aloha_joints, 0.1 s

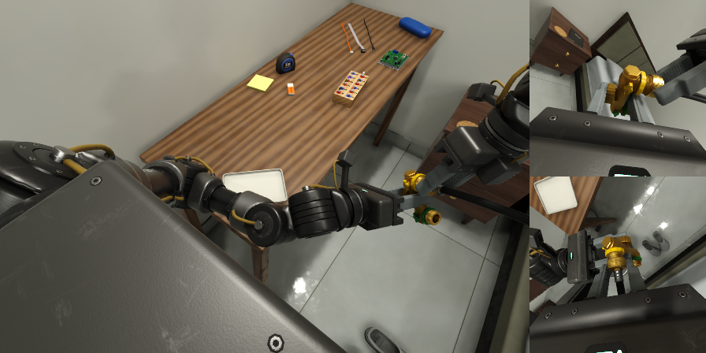R joints 110 10 -103 96 -67 27 -49, 484 -14 259, -15 20 -97, 74 -63 -24, 30. L joints 33 27 -77 127 36 -45 -120, 499 0 203, 80 -59 -13, -38 -66 64, 36. Torso joints 718. Camera 107 46 645, 46 36 -81, 62 -78 0
[0.568, 0.464, -1.351, 2.218, 0.637, -0.783, -2.092, 0.32, 1.915, 0.168, -1.790, 1.668, -1.169, 0.478, -0.848, 0.27, 0.718]

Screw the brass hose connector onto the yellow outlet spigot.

[0.567, 0.461, -1.350, 2.216, 0.640, -0.782, -2.093, 0.00, 1.798, 0.268, -1.710, 1.591, -1.131, 0.613, -0.703, 0.00, 0.718]
